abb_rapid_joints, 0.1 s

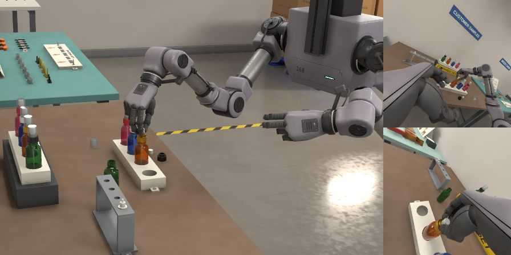R joints 50 -9 81 3 -94 -14, 678 -169 141, 2 0 -100, 94 34 2, 10, tips 16 34 123, 22 60 125, 5 57 125, -12 43 55, -28 40 51. L joints 25 42 115 100 -71 44, 501 203 251, -26 -90 -34, -96 28 0, 63, tips 15 -8 124, 24 -85 125, 5 -85 125, -11 -41 66, -27 -38 59. Torso joints 388. Base. Camera 1725 1181 787, -64 -69 -35, -75 66 5
T_ROB_R: MoveAbsJ [49.6,-9.0,81.4,3.0,-94.1,-14.0], vmax, fine, tool0;
T_ROB_R: g_MoveTo 9.8;
T_ROB_R: Set_thumb [15.7,33.8,123.2];
T_ROB_R: Set_index [21.6,59.8,125.3];
T_ROB_R: Set_middle [5.0,57.3,124.8];
T_ROB_R: Set_ring [-11.8,43.1,55.1];
T_ROB_R: Set_little [-27.8,40.5,50.8];
T_ROB_L: MoveAbsJ [25.3,42.0,115.2,100.5,-71.2,44.4], vmax, fine, tool0;
T_ROB_L: g_MoveTo 62.7;
T_ROB_L: Set_thumb [14.6,-7.8,123.9];
T_ROB_L: Set_index [24.0,-85.5,125.1];
T_ROB_L: Set_middle [5.0,-85.4,125.4];
T_ROB_L: Set_ring [-11.3,-40.5,65.9];
T_ROB_L: Set_little [-27.1,-37.9,59.4];
Set_torso [387.5];
Set_base [0.0,0.0,0.0];

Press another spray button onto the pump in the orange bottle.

T_ROB_R: MoveAbsJ [49.5,-9.0,81.3,3.0,-94.1,-14.0], vmax, fine, tool0;
T_ROB_R: g_MoveTo 20.4;
T_ROB_R: Set_thumb [14.7,27.8,123.2];
T_ROB_R: Set_index [22.6,66.8,124.3];
T_ROB_R: Set_middle [5.0,66.3,124.8];
T_ROB_R: Set_ring [-11.8,42.1,58.1];
T_ROB_R: Set_little [-27.8,39.5,52.8];
T_ROB_L: g_MoveTo 63.0;
T_ROB_L: Set_thumb [14.6,-8.6,123.8];
T_ROB_L: Set_index [24.2,-85.5,125.0];
T_ROB_L: Set_middle [5.0,-85.8,125.3];
T_ROB_L: Set_ring [-11.5,-40.7,65.3];
T_ROB_L: Set_little [-27.3,-37.8,58.8];
